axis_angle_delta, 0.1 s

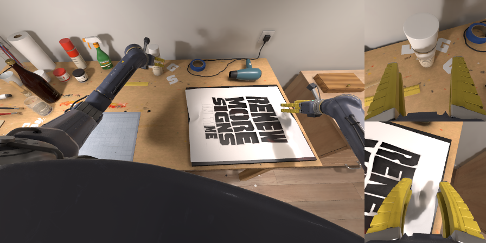R 697 -419 84, 55 29 -79, 47 -88 0, 62. L 784 404 135, 74 7 -67, 10 -99 0, 110. Head 15 59. Camera 85 18 709, 50 14 -86, 27 -96 0

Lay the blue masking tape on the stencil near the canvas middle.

right position: 0.0 0.0 0.0; gripper: 6.1
left position: 2.8 0.1 -1.1; rotation: -0.09 -0.95 0.31 0.1
